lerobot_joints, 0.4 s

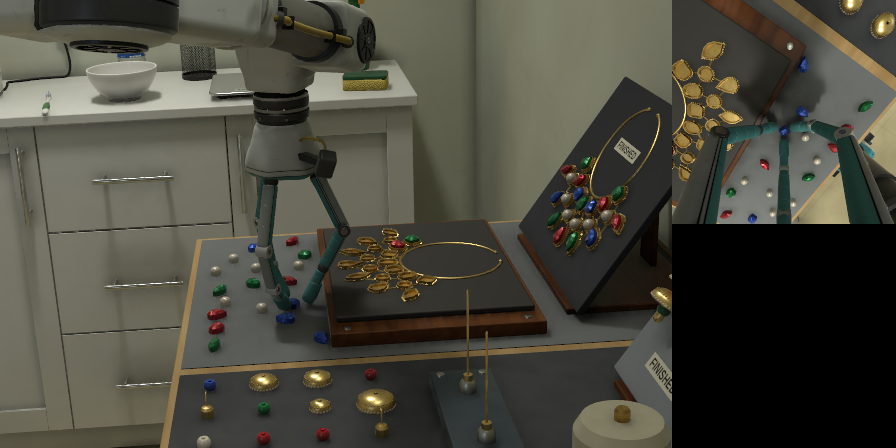R joints 102 32 -110 101 -87 73 62, 489 -55 15, 0 0 -100, -100 -10 0, 21, tips 0 -17 199, 15 8 199, -15 8 200. Torso joints 291. Base. Camera 569 -1212 489, -2 95 -32, 100 1 -4
{"j1.pos": 101.8, "j2.pos": 31.9, "j3.pos": -109.6, "j4.pos": 101.0, "j5.pos": -87.3, "j6.pos": 73.5, "j7.pos": 62.0, "grip.pos": 12, "thumb_x.pos": 0.0, "thumb_y.pos": -17.3, "thumb_z.pos": 199.2, "index_x.pos": 14.7, "index_y.pos": 8.3, "index_z.pos": 199.3, "middle_x.pos": -14.7, "middle_y.pos": 8.4, "middle_z.pos": 199.8, "t1.pos": 291.1, "forward.pos": 0.0, "left.pos": 0.0, "turn_left.pos": 0.0}

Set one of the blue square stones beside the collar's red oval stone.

{"j1.pos": 101.3, "j2.pos": 31.8, "j3.pos": -109.8, "j4.pos": 100.7, "j5.pos": -87.8, "j6.pos": 73.0, "j7.pos": 62.1, "grip.pos": 11, "thumb_x.pos": 0.0, "thumb_y.pos": -15.3, "thumb_z.pos": 199.2, "index_x.pos": 12.9, "index_y.pos": 7.3, "index_z.pos": 199.2, "middle_x.pos": -12.5, "middle_y.pos": 7.4, "middle_z.pos": 199.5, "t1.pos": 291.1, "forward.pos": 0.1, "left.pos": 0.0, "turn_left.pos": 0.0}
